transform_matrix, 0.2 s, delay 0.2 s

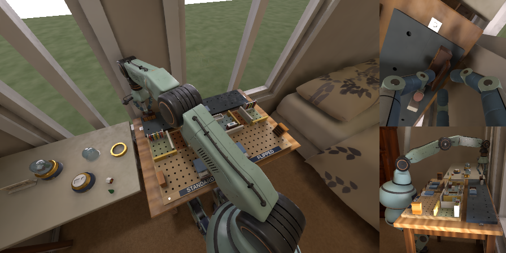R 636 174 76, 0 0 -100, 100 -6 0, 27, tips 0 -22 147, 19 11 147, -19 11 146. Base. Camera 48 177 604, 54 -27 -80, -44 -90 0
matrix: 0.058 0.998 0.000 0.636 0.998 -0.058 0.001 0.174 0.001 0.000 -1.000 0.076; gripper: 0.027; thumb: 0.000 -0.022 0.147; index: 0.019 0.011 0.147; middle: -0.019 0.011 0.146
base: 0.000 0.000 0.000

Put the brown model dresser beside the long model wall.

matrix: 0.067 0.998 0.005 0.636 0.998 -0.067 -0.010 0.170 -0.010 0.005 -1.000 0.060; gripper: 0.017; thumb: 0.000 -0.016 0.147; index: 0.013 0.007 0.147; middle: -0.015 0.009 0.146
